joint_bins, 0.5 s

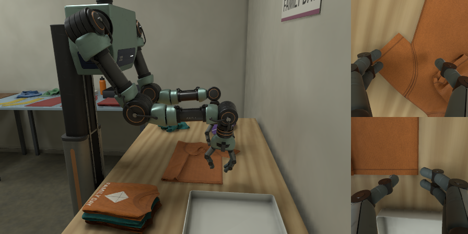R joints 22 -8 70 5 -98 3, 513 -127 76, -10 20 -97, 99 2 -10, 36, tips 0 -27 146, 12 26 147, -12 26 147. L joints 12 -3 83 12 -86 14, 519 159 69, 14 -26 -96, -97 -25 -8, 91, tips 0 53 146, 12 -55 147, -12 -55 147. Torso joints 856. Base. Camera 500 -1117 565, -15 95 -28, 99 15 -3

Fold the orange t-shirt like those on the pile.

120 126 137 127 134 127 74 128 128 128 128 128 128 128 128 128 152 127 97 117 125 105 168 128 128 128 128 132 128 128 132 128 128 128 128 128
